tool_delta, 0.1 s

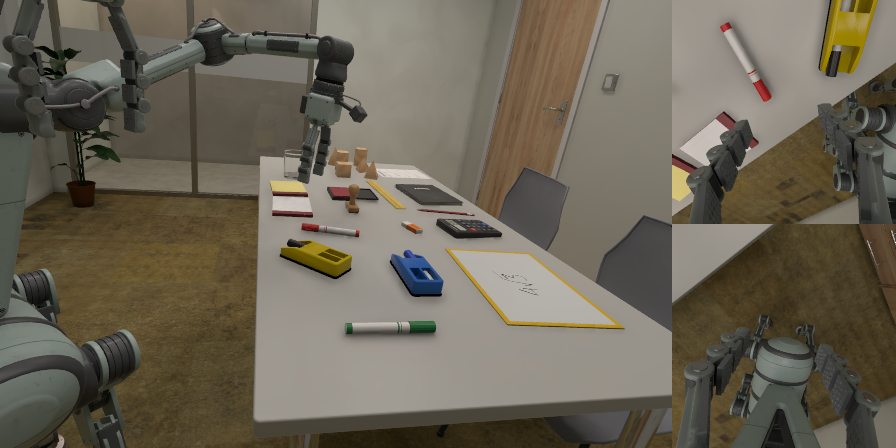R -237 62 405, 0 100 0, -58 0 -82, 74. L -33 198 848, -12 99 4, -31 0 -95, 74. Camera 352, 3 35 94, 100 -10 0

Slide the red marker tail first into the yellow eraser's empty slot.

R500500500500500500470 L532472537498496486470
